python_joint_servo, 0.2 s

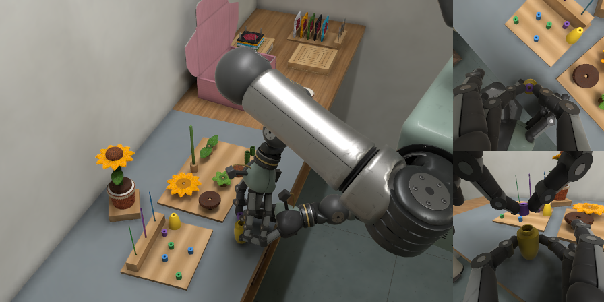R joints -22 -6 -15 104 -27 -10 77, 469 83 42, 74 65 -17, 66 -75 0, 29, tips 0 -24 144, 23 78 145, 0 22 146, -23 78 145. L joints 110 -4 -128 105 -72 5 -22, 472 88 106, 18 39 -90, 83 -55 -7, 8, tips 0 15 144, 23 -79 145, 0 -11 146, -23 -79 145. Torso joints 737. Base. Camera -27 843 1061, 45 -62 -64, -82 -57 -2
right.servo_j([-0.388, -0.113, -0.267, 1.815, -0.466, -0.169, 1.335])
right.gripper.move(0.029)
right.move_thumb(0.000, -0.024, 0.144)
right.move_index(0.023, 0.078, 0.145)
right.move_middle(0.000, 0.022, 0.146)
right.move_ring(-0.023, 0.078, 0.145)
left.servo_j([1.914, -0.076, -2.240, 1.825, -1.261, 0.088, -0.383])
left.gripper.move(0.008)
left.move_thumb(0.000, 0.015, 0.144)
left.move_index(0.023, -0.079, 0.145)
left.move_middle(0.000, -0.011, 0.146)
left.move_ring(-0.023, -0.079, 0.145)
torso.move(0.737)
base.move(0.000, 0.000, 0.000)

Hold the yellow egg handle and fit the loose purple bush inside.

right.servo_j([-0.383, -0.102, -0.279, 1.810, -0.453, -0.162, 1.342])
right.gripper.move(0.014)
right.move_thumb(0.000, -0.012, 0.141)
right.move_middle(0.000, 0.003, 0.139)
left.servo_j([1.910, -0.077, -2.241, 1.822, -1.260, 0.087, -0.383])
left.gripper.move(0.000)
left.move_thumb(0.000, 0.004, 0.140)
left.move_middle(0.000, 0.007, 0.138)
